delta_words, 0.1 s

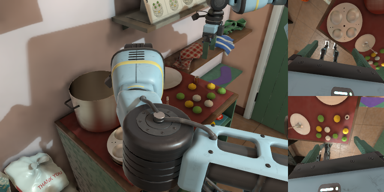R 257 483 938, -5 99 -11, 47 12 87, 110. L -26 493 538, 0 100 0, 31 0 95, 110. Base. Camera 699, -3 60 80, 100 4 0

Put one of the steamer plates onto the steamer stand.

R left 8 down 15 near 9 tipnear 2 cw 2 L down 3 tipaway 0
